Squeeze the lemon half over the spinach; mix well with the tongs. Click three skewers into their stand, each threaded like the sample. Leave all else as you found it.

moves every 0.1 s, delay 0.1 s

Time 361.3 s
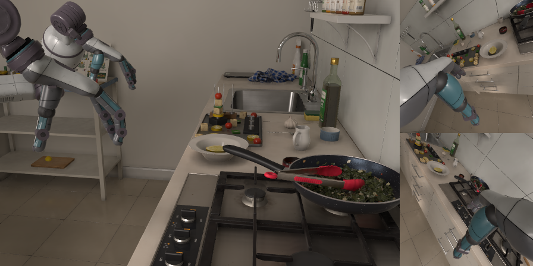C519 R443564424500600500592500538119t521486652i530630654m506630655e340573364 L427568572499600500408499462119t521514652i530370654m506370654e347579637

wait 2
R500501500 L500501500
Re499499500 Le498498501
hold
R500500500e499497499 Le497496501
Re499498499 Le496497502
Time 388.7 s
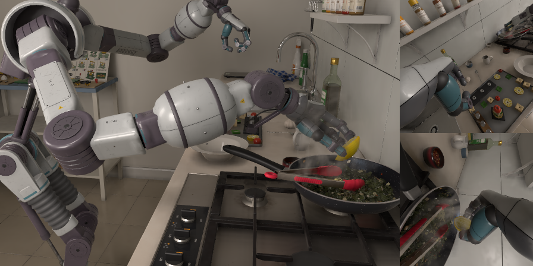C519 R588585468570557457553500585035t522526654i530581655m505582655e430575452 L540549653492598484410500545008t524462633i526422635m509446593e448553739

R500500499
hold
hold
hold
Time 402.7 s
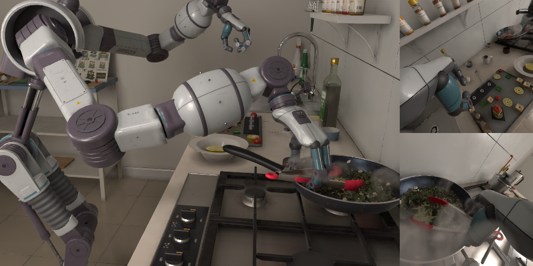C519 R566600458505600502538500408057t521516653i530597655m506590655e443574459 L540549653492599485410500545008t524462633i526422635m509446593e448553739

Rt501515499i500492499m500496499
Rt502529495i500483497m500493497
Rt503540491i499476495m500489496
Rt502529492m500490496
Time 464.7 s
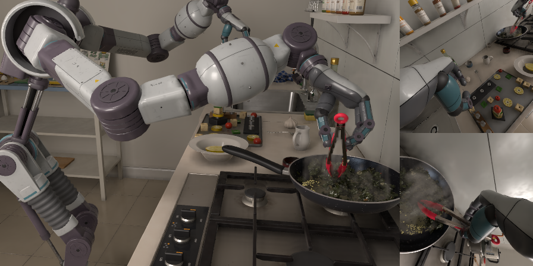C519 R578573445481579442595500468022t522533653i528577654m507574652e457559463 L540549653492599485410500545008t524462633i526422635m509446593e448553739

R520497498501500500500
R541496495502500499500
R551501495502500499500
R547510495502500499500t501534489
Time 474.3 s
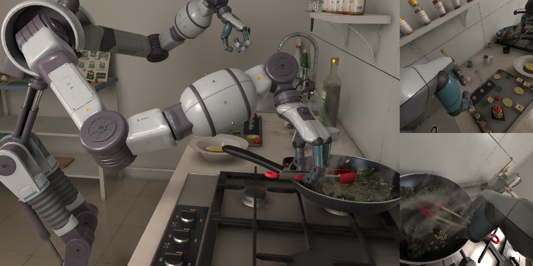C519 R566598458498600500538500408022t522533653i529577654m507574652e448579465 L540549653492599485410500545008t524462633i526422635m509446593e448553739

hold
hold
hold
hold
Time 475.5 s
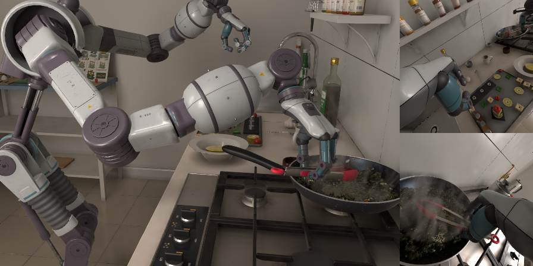C519 R569594456495600495547498412022t522533653i529577654m507574652e451576465 L540548653492599485410500545008t524462633i526422635m509446593e448553739

R523480496492484506500
R524481497492484506500
R524483498493483506500
R525484499493483506500
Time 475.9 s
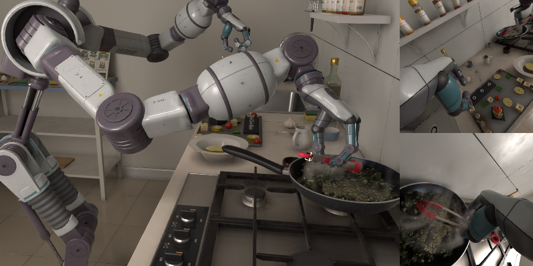C519 R580585453486597481569495428022t522533653i529577654m507574652e461566469 L540549653492599485410500545008t524462633i526422635m509446593e448553739

R526486501493484505500
R527488502493484505500
R528490504493483506500
R528492506492483506500
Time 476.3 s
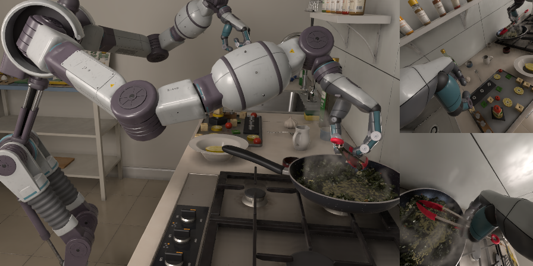C519 R590579453483593468584497446022t522533653i529577654m507574652e469560475 L540549653492599485410500545008t524462633i526422635m509446593e448553739

R528495507492484505500e517485514
R526499508493485505500t504534488m500487494
R515506504496490503500
R502515499498495501500
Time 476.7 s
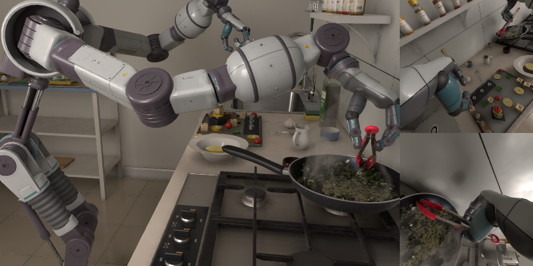C519 R602577455484588455594500466022t523533653i529577654m507574652e475555481 L540549653492599485410500545008t524462633i526422635m509446593e448553739

R487514489497499501500
R478508483495500501500
R474501480494500502500
R475495481494500502500
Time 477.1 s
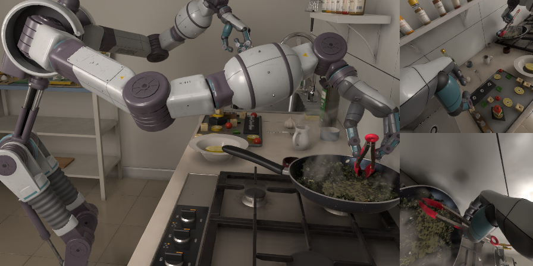C519 R596582450483584449595500468022t524533653i529577654m507574652e468559474 L540549653492599485410500545008t524462633i526422635m509446593e448553739

R483482489496500501500
R491475500t501532490i500482494m499489495
R495480520504500499500t501533489i500481493
R493495536508500498500t500529491i500483494
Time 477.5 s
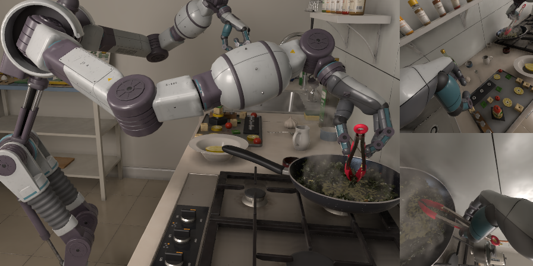C519 R589576446483582445595499469022t524533653i529577654m507574652e464558470 L540549653492599485410500545008t524462633i526422635m509446593e448553739

R485508541508500498500t501532489i500481493m501488494e492510495
R480512535507501499500t501534488i500480492m501487494
R484516519
R494518502501501501500m500488494
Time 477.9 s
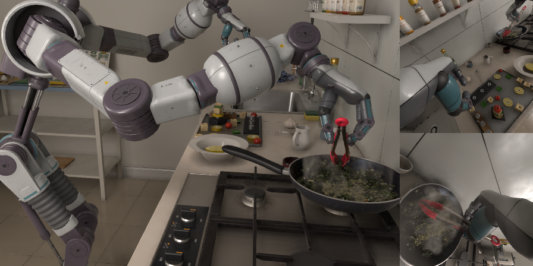C519 R584577462485587453595499469022t523533653i529577654m507574652e461561468 L540549653492598484410500545008t524462633i526422635m509446593e448553739

R501515488498500501500
R503509480496500502500
R502502475495500502500
R501495476494500502500t500531490i500483494m500489495
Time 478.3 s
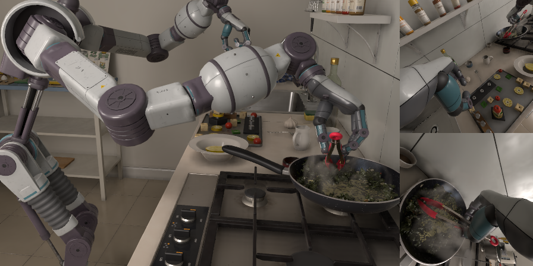C519 R583582457483586451595500468022t523533653i529577653m507574652e459563466 L540549653492599485410500545008t524462633i526422635m509446593e448553739

R498483484t500530490
R494473495498500501500t500526492i500486495m500490496
R480477507
R466489516500500500500t499524493i501487496m501491496e477498479
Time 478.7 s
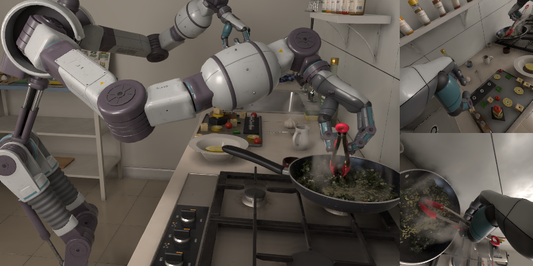C519 R581575452482583447595500468022t523533653i528577654m506574652e458560464 L540549653492599485410500545008t524462633i526422635m509446593e448553739

R456500517t499525492i501486495e468500474
R456506512t500529491i500483494m500489495e468500476
R474513506t500533489i500481493
R495519499500501501500t500534488i500480492m500488494
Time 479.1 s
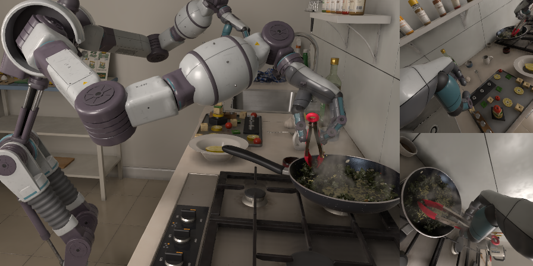C519 R564575457483583447595499469022t523533653i528577654m506574652e445560455 L540548653492599484410500545008t524462633i526422635m509446593e448553739

R515517489499501502500i501480493m501487494
R525512481498500502500
R529504477497500502500
R527497477496500501500
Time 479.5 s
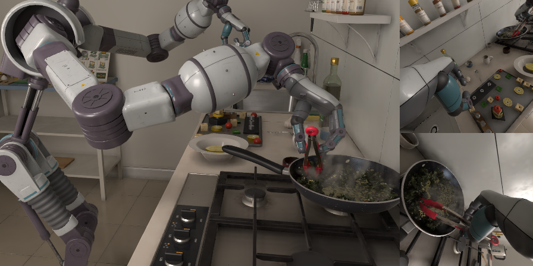C519 R571581452481582445595501468022t522533653i529576654m507574652e451561459 L540549653492599485410500545008t524462633i526422635m509446593e448553739

R517483484
R502473492498500500500
R477474498497500500500
R457485500496499500500t501528491i500485494m500489495e466490471
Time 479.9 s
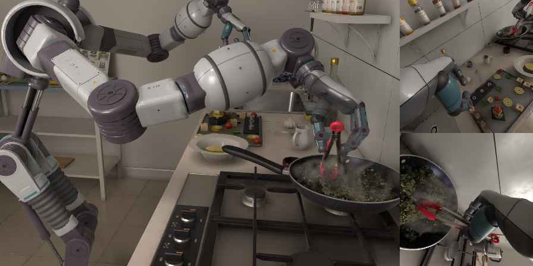C519 R575573446479579443595501468022t522533653i529576654m507574652e453558459 L540549653492599485410500545008t524462633i526422635m509446593e448553739

R451495494494499501500t501527492i500485495
R459502488494500502500t501531490i500483494
R479511491t502535488i500481493m500487494
R497517497
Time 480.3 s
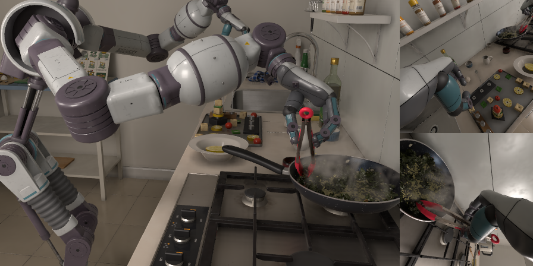C519 R558571444480575436595499469022t522532653i529577654m507574652e440555450 L539548653493599485411500545008t524462633i526422635m509446593e448553739

R504513500
R503506500500501501500
hold
Rt501528491i499484494m500489494
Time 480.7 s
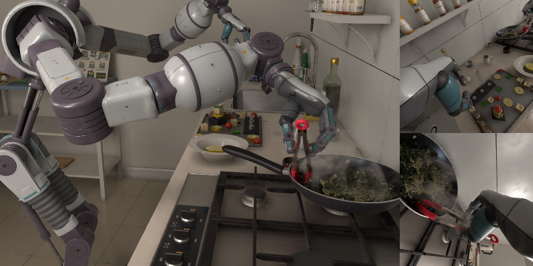C519 R558576443479574436595500468022t522533653i529576654m507574652e439556449 L540549653492598485410500545008t524462633i526422635m509446593e448553739

Rt501524494i499487496m500491496
Rt501524493i500488496
hold
R501501500
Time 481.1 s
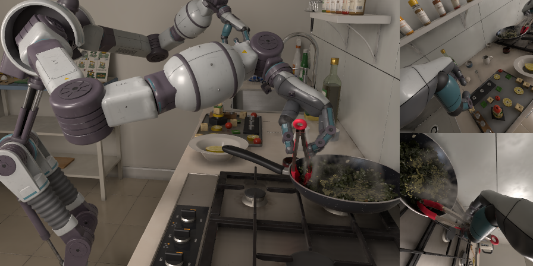C519 R558576443478574437595500468023t522532653i528577654m506574652e439556449 L540549653492599485410500545008t524462633i526422635m509446593e448553739

hold
hold
hold
hold
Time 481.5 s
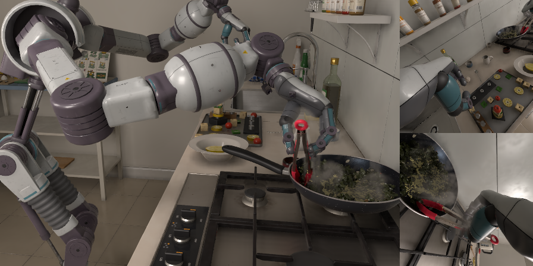C519 R558576443478574437595500468023t522532653i529577654m506574652e439556449 L540549653492599485410500545008t524462633i526422635m509446593e448553739

R512505499
R525510497501500500500
R532510498502500499500t501526492i500486495m500490495
R530502498t502529491i500484494m500488494
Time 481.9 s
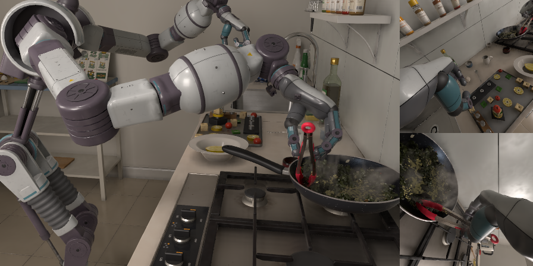C519 R562578442478575437595501468023t522532653i529577654m506575652e443558452 L539548653492599485410500545008t524462633i526422635m509446593e448553739

R520486497t503533489i500482493m501487494
R507472494t504534488i500481493m501486493e509489503
R494473486496499500500e497486493
R485482476493499502500t502528491i500485494m500489495
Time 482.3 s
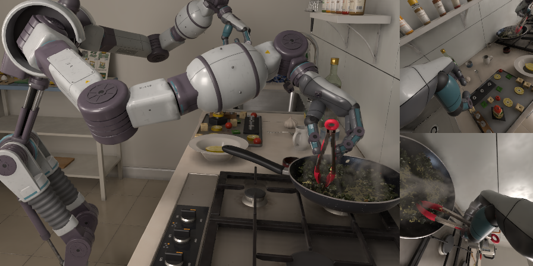C519 R571572440479575438595500468022t522533653i529576654m507574652e450556456 L540549653492599485410500545008t524462633i526422635m509446593e448553739

R485495468491500503500t501527492i500486495
R491501467491500502500t502531490i500483494m500488495
R498510480t502534488i501481493m500487494
R504515497499500501500
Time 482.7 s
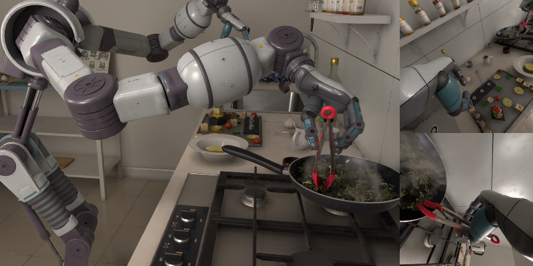C519 R566570427476566429595500468022t522533653i528577654m507574652e444554452 L540549653492599485410500545008t524462633i526422635m509446593e448553739

R513517510503500499500
R521518517505500498500
R525513519506500498500
R525504518506500498500
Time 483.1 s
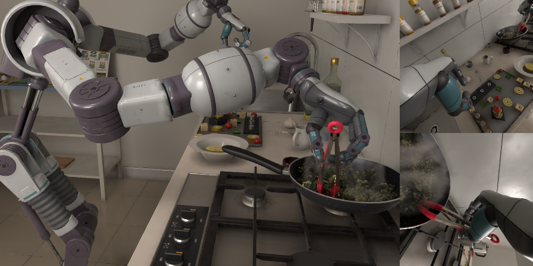C519 R572577431477570432595500468022t521533653i529577654m506575652e451558458 L540549653492599485410500545008t524462633i526422635m509446593e448553739

R518489512504500498500
R509474501
R504473482496500501500e506485500
R506483466493499502500t502528491i499484494m501489495
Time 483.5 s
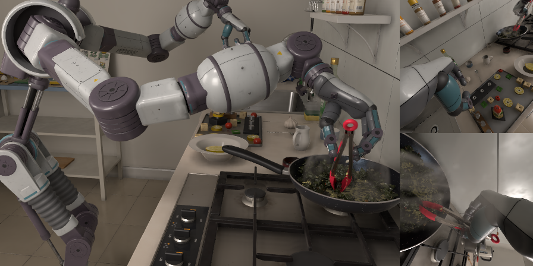C519 R579571434478573435595500468022t522533653i529577654m506575652e457556462 L540549653492599485410500545008t524462633i526422635m509446593e448553739

R515495460492500502500t502527492i499485495
R522503465493500502500t502531490i500483494m500488495
R518511483t503534488i501481493m500487494
R507514499499499500500
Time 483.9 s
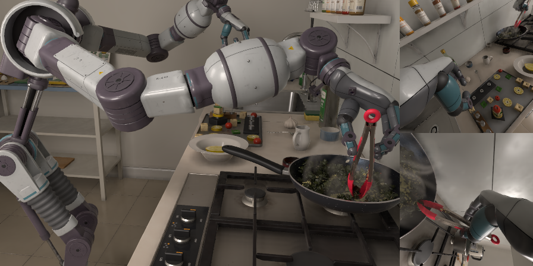C519 R585570419475565429595501467022t522533653i528577654m507574652e463553466 L540549653492599485410500545008t524462633i526422635m509446593e448553739

R499516513502499498500t502534488
R496516519504499497500i500480492
R496513523505499498500
R498505522506500499500
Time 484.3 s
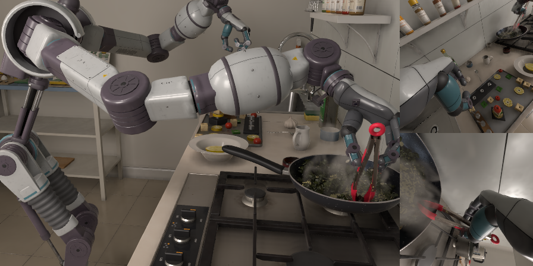C519 R585576425477569431595499469022t522533653i529577654m507574652e460557465 L540548653492599485410500545008t524462633i526422635m509446593e448553739

R502489516
R507477507502500500500
R519476494
R533487485
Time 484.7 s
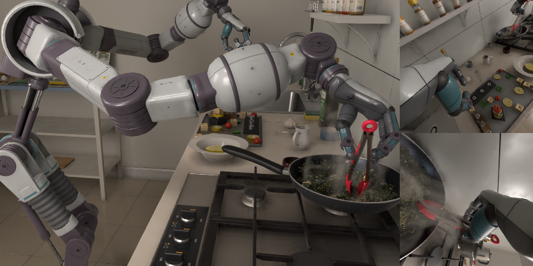C519 R587571430478572434595500469022t522533653i529577654m507574652e465554469 L540549653492599485410500545008t524462633i526422635m509446593e448553739

R541499484
R542505487
R529510494
R511514501
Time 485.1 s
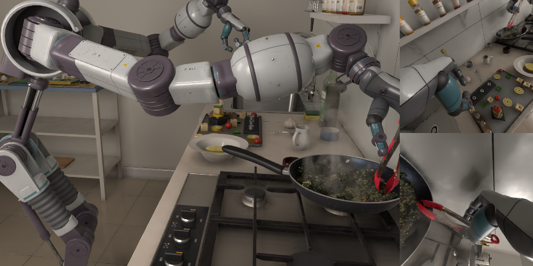C519 R603571424477572435595502468022t522533653i529577654m507574652e480545485 L540549653492599485410500545008t524462633i526422635m509446593e448553739

R491517507500499498500e486518485
R478517514502499498500e472526470
R471513519503500498500
R470508523504500499500
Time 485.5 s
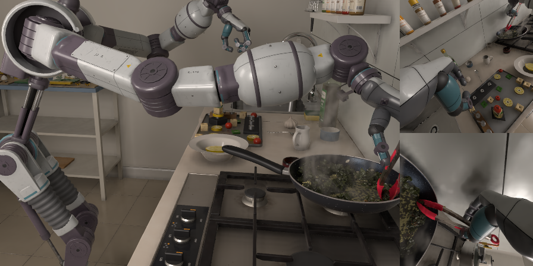C519 R599578428479573436595500469022t522533653i529577654m507574652e471554476 L540548653492599485410500545008t524462633i526422635m509446593e448553739

R478494520
R489479512502501500500
R511476505503501500500
R535485500504501500500
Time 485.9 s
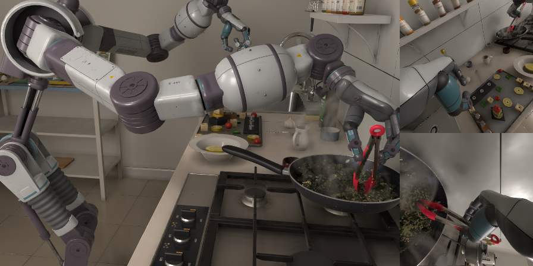C519 R592573435480576438595499469022t522533653i529577653m507574652e468555472 L540549653492599485410500545008t524462633i526422635m509446593e448553739

R548499503505500499500
R547508511506500498500
R532513513504500498500
R512516508
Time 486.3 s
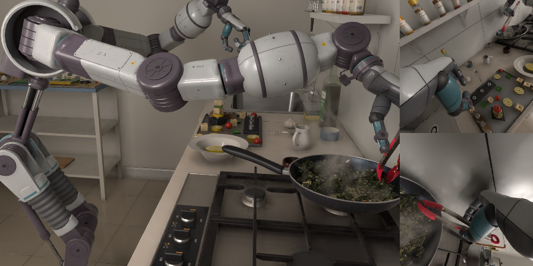C519 R607573436480580444595501468022t522533653i529577654m507574652e482546488 L540549653492599485410500545008t524462633i526422635m509446593e448553739

R497520504t501538486m500496498
R484520502499498502500
R474512501498499502500e472523466
R468502502498500501500t502535487m500491496
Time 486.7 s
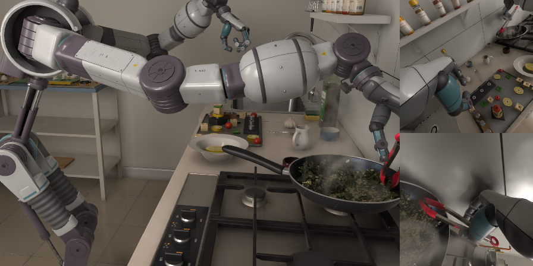C519 R606581439482581444595500468022t524533653i529577653m506574652e477554483 L540549653492599485410500544008t524462633i526422635m509446593e448553739

R472489503499500501500
R483478503
R494476503
hold
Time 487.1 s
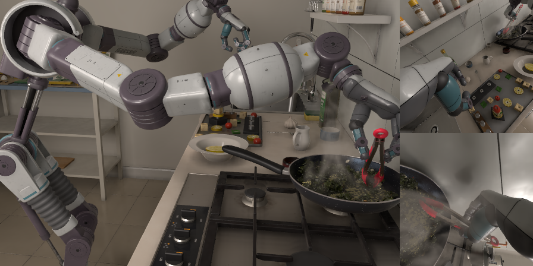C519 R596576440482580442595499469022t524533653i529578654m506574652e471556476 L539548653493599485410500545008t524462633i526422635m509446593e448553739

R501498501
hold
hold
hold
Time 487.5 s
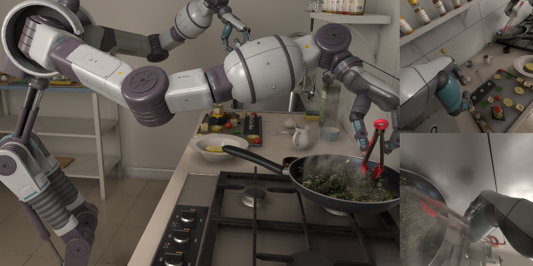C519 R597573440481580443595500468022t524533653i529578654m506574652e471554476 L540549653492599485410500545008t524462633i526422635m509446593e448553739

hold
R500500501
R499500501
R499499500
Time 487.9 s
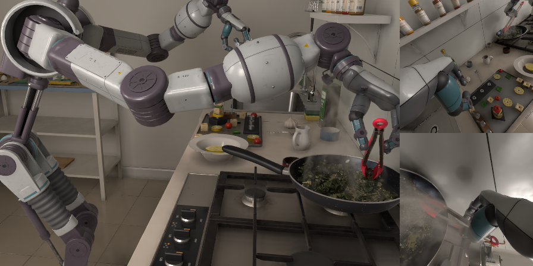C519 R596573441481580443595500468022t524533653i529578654m506574652e471554476 L540549653492599485410500545008t524462633i526422635m509446593e448553739

hold
hold
hold
hold
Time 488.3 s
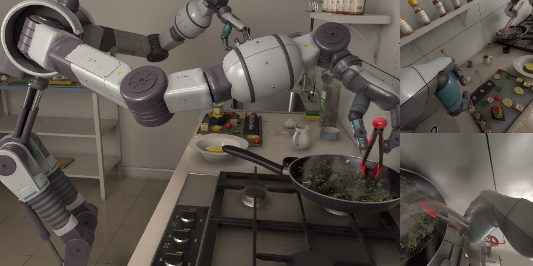C519 R596573440481580443595500468022t524533653i529578654m506574652e471554476 L540549653492599485410500545008t524462633i526422635m509446593e448553739

Rt502534488i500478492m501489496
hold
hold
hold
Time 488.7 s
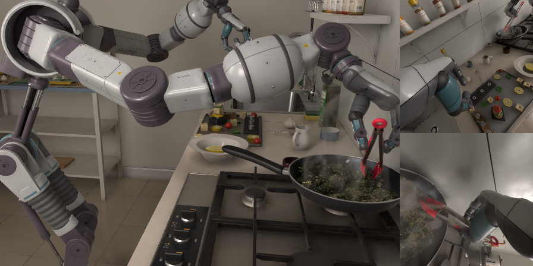C519 R596573440481580443595500468022t524534653i529578654m506574653e471554476 L540549653492599485410500545008t524462633i526422635m509446593e448553739

hold
hold
R491501500504506497500
R483502500507512494500
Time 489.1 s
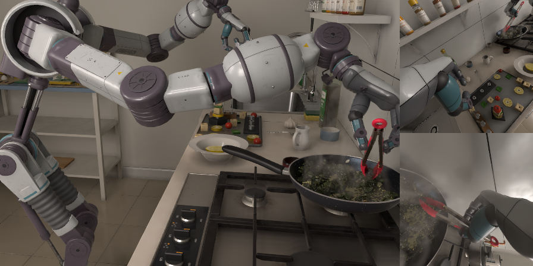C519 R596573441481580443595500468022t524533653i529578654m506574653e470555475 L540549653492599485410500545008t524462633i526422635m509446593e448553739

R478504500508514493500
R478506502508514493500
R479509504508514493500
R480510505508515493500
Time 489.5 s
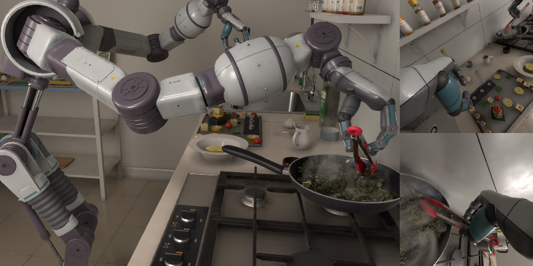C519 R587575442480588457586495449022t524533653i529578654m506574653e465560471 L540549653492599485410500545008t524462633i526422635m509446593e448553739

R480512506508515493500
R481513508508514494500e487511492
R481515509508514494500e487511493
R481516510508514493500
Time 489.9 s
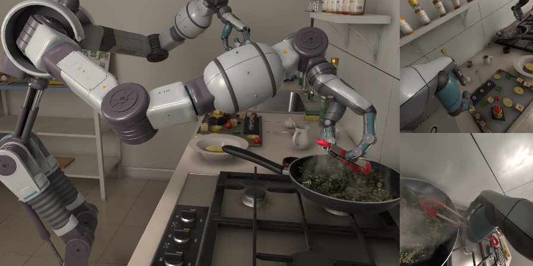C519 R579581445482594471573493432022t524533653i529578654m506574653e459565467 L540549653492598485410500545008t524462633i526422635m509446593e448553739

R482518511508514493500t503533488m500488494
R482520513508514494500
R484520514508514494500
R485520515508514494500
